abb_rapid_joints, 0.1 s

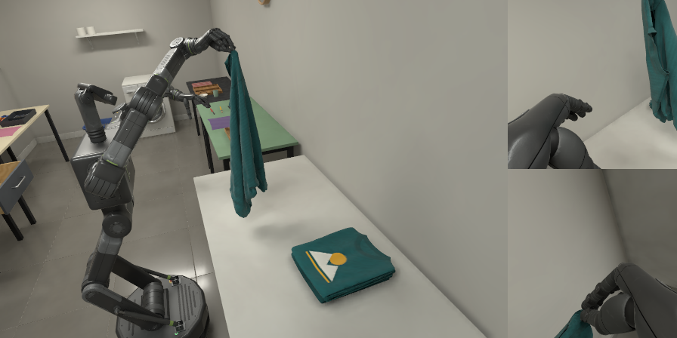R joints 140 -8 -101 41 -142 90 -116, 570 -75 1650, 68 -56 -47, 37 -30 88, 0, tips 16 37 125, 21 50 126, 8 48 125, -11 42 119, -28 49 109. L joints 6 92 17 111 117 -44 3, 438 327 1293, 33 -48 -81, -83 26 -49, 96, tips 15 12 123, 21 -106 124, 4 -106 125, -13 -107 122, -28 -104 102. Torso joints 385. Base. Camera 317 -1280 1817, 21 84 -50, 96 -28 -7
T_ROB_R: MoveAbsJ [139.8,-7.8,-101.5,40.6,-142.1,89.5,-115.7], vmax, fine, tool0;
T_ROB_R: g_MoveTo 0.0;
T_ROB_R: Set_thumb [16.0,37.1,125.5];
T_ROB_R: Set_index [21.4,49.8,125.5];
T_ROB_R: Set_middle [7.8,48.3,125.3];
T_ROB_R: Set_ring [-11.3,42.5,119.2];
T_ROB_R: Set_little [-28.0,48.7,109.1];
T_ROB_L: MoveAbsJ [6.3,91.7,17.3,111.0,117.5,-43.6,2.6], vmax, fine, tool0;
T_ROB_L: g_MoveTo 96.0;
T_ROB_L: Set_thumb [15.0,12.0,123.1];
T_ROB_L: Set_index [21.1,-105.7,124.2];
T_ROB_L: Set_middle [4.0,-106.2,125.3];
T_ROB_L: Set_ring [-12.6,-106.9,121.5];
T_ROB_L: Set_little [-28.2,-104.4,102.2];
Set_torso [385.4];
Set_base [0.0,0.0,0.0];

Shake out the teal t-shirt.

T_ROB_R: MoveAbsJ [139.7,-7.7,-101.5,40.8,-142.1,89.6,-115.5], vmax, fine, tool0;
T_ROB_R: g_MoveTo 0.1;
T_ROB_R: Set_thumb [20.1,79.0,102.3];
T_ROB_R: Set_index [18.4,26.5,113.7];
T_ROB_R: Set_middle [4.7,37.3,119.3];
T_ROB_R: Set_ring [-11.3,42.3,119.1];
T_ROB_R: Set_little [-27.9,49.1,109.0];
T_ROB_L: MoveAbsJ [9.8,87.2,10.1,112.2,106.0,-46.0,17.4], vmax, fine, tool0;
Set_base [0.0,-0.1,0.0];
